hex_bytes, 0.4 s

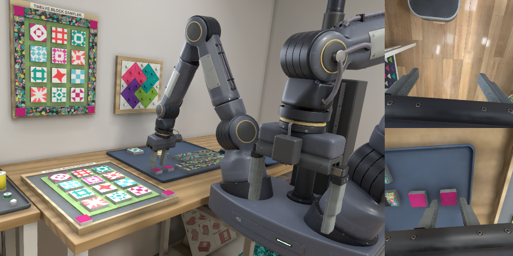R -101 380 1128, -11 99 10, -68 0 -73, 39. L 164 192 425, 0 100 0, 70 0 -71, 110. Base. Camera 421, 2 19 98, 100 -9 0

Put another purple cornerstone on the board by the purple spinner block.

8188038A980881280CA53800800800800800800000800800800
